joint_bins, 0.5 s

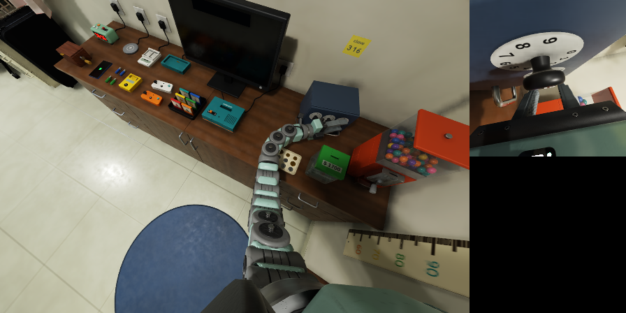R joints 46 10 3 14 -89 -24 2, 250 -670 117, -52 -85 7, 6 4 100, 39. Torso joints 240. Base. Camera 263 -36 742, 28 -23 -93, -64 -76 0

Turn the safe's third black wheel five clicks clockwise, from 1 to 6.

128 128 128 128 128 128 128 40 128 128 128 128
